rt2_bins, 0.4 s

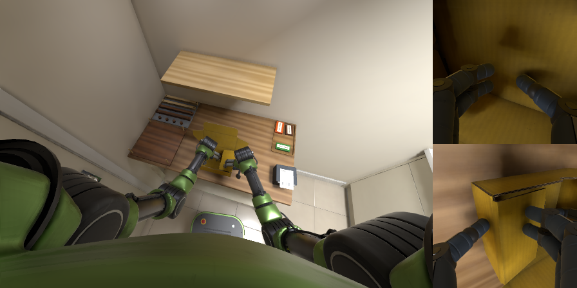R 443 -32 81, 13 47 -87, 6 87 48, 41, tips 0 -27 146, 12 32 147, -12 29 147. L 511 80 28, 9 -39 -92, 17 91 -38, 26, tips 0 22 145, 12 -20 146, -12 -21 147. Base. Head 8 61. Camera 93 9 982, 48 7 -87, 14 -99 0

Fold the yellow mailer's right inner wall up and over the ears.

0 128 125 108 114 131 128 200 128 132 127 128 125 127 128 126 127 128 128 128 128 128 128 168 128 128 128 128 128 128 128 128 128 128 128 128 128 128
